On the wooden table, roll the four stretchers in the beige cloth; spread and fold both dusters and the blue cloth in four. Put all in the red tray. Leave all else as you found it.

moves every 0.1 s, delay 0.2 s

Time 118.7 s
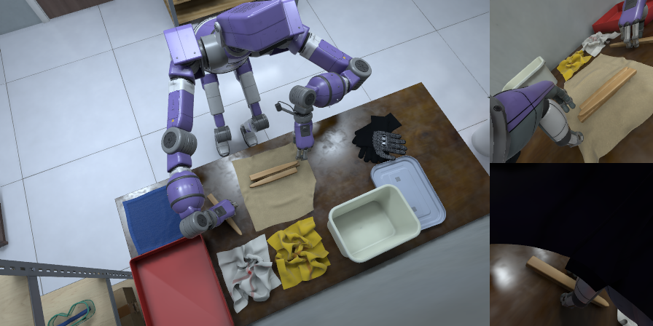C569 R479796314501600502580498560038t515519624i524572626m506573626r490540567e443749365 L549779373501600498481502598050t515486624i524421625m506421625r490459566e604754439

Rt500504500i500493499m500495500
Rt500504500i500493499m500495500
Rt500504500i500493500m500494500
Rt500504500m500494500
Rt500502500i500499500m500494500
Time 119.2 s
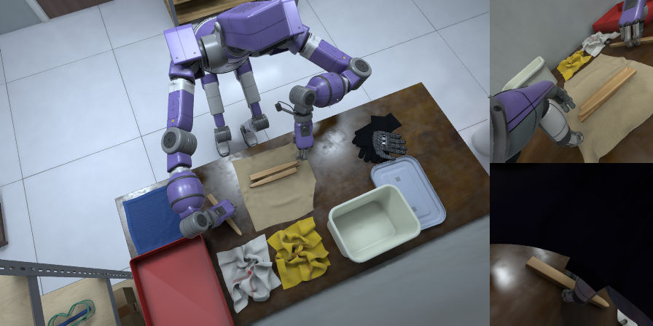C569 R479796314501600502580498560023t515525624i524561625m506566626r490540567e443749365 L549779373501600498481502598050t515486624i524421625m506421625r490459566e604754439

Rt500500499m500494500
Rt500503499i499496499m500499499
Rt501510498i499493498m500497498r500500498
Rt501516497i499492498m500496497r500500497
Rt502517496i498492497m500494497r500500497
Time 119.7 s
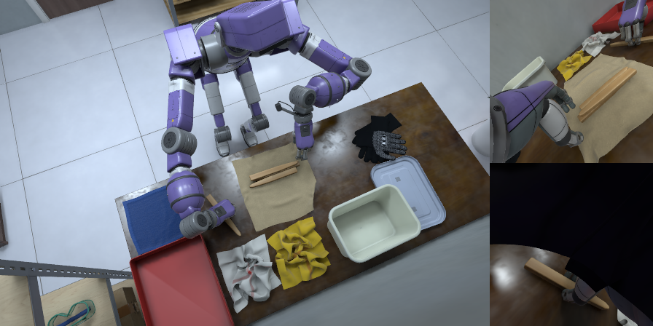C569 R479796314501600502580498560019t515525624i524559626m506560626r490540566e443749365 L549779373501600498481502598050t515486624i524421625m506421625r490459566e604754439

Rr500500497
Ri498491497r500500497
Rr500500497
hold
Rr500500497
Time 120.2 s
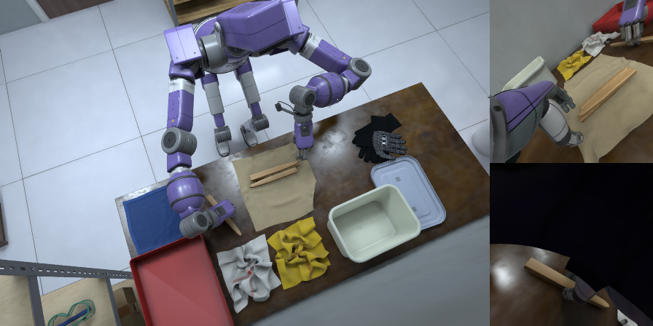C569 R479796314501600502580498560017t515527624i524559626m507560625r490540561e443749365 L549779373501600498481502598050t515486624i524421625m506421625r490459566e604754439

R500497500500501500500
R500492501500502500500
R500487502500503500500r500501498
R501483502499503500500
R502484502499504500500e485497502
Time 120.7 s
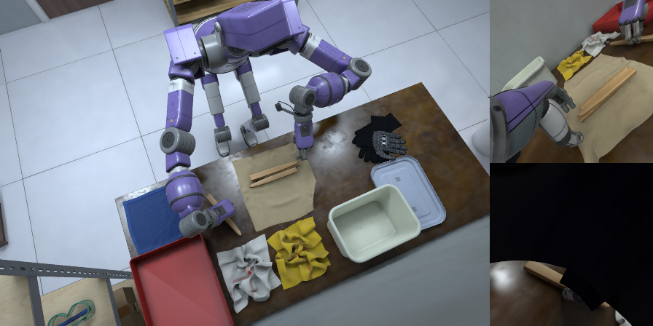C569 R479793315501600502581498558017t515527624i524558626m507560625r490541558e440749365 L549779373500600498481502598050t515486624i524421625m506421625r490459566e604754439

R503488503500506500500r500501499
R503493504500510500500
R503496505500514499500 L501501500
R505497506500516499500 L502500501500501500500
R507497507500516499500 L503500501
